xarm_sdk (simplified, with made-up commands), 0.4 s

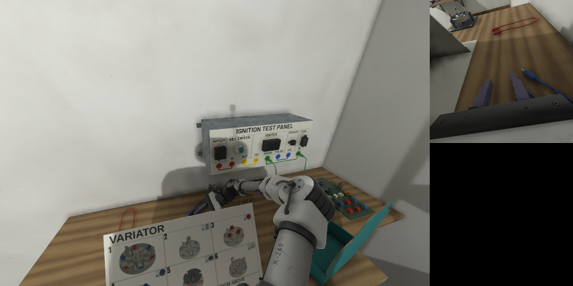R 729 38 46, -25 81 -53, 96 29 0, 39. Base. Camera 262 -6 632, 91 -6 -41, -7 -100 0
arm.set_servo_cartesian([729.5, 38.4, 46.3, 179.5, -57.9, 107.4])
arm.set_gripper_position(304)
base.move(0.0, 0.0, 0.0)

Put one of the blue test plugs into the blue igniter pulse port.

arm.set_servo_cartesian([762.8, 52.8, 26.5, 179.6, -57.9, 107.4])
arm.set_gripper_position(244)
base.move(-0.2, 0.0, 0.0)
